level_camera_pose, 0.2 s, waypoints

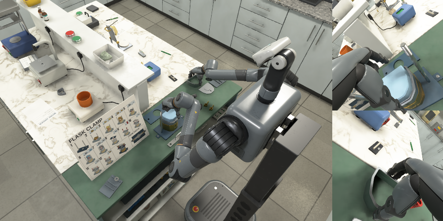R 207 1250 1298, -1 100 1, -66 -1 75, 80, tips 17 -1 124, 28 95 125, 6 96 125, -17 95 121. L 25 1126 915, -1 100 0, 70 1 -71, 71, tips 17 13 122, 29 -106 124, 6 -44 75, -13 -40 67. Base. Camera 2180, 0 78 63, 100 0 0
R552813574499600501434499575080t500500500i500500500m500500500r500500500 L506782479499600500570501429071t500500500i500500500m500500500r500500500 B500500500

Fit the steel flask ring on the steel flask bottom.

R546800566500600501434500575065t502527500i499486502m500492500r500496500 L502769473499600500570501429043t500478494i499518499m500500501r500500501 B500500499
